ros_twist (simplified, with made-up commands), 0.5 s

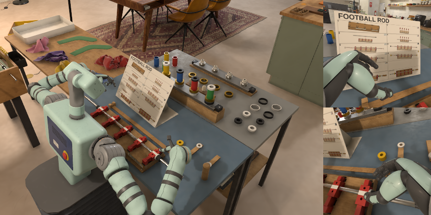R 329 -290 113, -22 82 -53, 91 -3 -42, 39, tips 13 13 104, 20 65 105, 6 65 105. L 401 262 158, 0 -79 -61, -100 0 0, 37, tips 13 -5 104, 13 -73 105, 5 -36 63. Base. Camera -278 -907 1089, 53 56 -64, 73 -69 0

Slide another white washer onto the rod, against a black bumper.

right_twist: {linear: {x: 0.001, y: 0.003, z: 0.000}, angular: {x: -0.01, y: 0.00, z: 0.00}}
right_gripper: {position: 0.039}
right_thumb: {thumb_x: 0.000, thumb_y: 0.000, thumb_z: 0.000}
right_index: {index_x: 0.000, index_y: 0.000, index_z: 0.000}
right_middle: {middle_x: 0.000, middle_y: 0.000, middle_z: 0.000}
left_twist: {linear: {x: 0.003, y: 0.004, z: -0.001}, angular: {x: 0.01, y: -0.01, z: 0.00}}
left_gripper: {position: 0.037}
left_thumb: {thumb_x: 0.000, thumb_y: 0.000, thumb_z: 0.000}
left_index: {index_x: 0.000, index_y: 0.000, index_z: 0.000}
left_middle: {middle_x: 0.000, middle_y: 0.000, middle_z: 0.000}
cmd_vel: {linear: {x: -0.038, y: -0.059}, angular: {z: 0.000}}
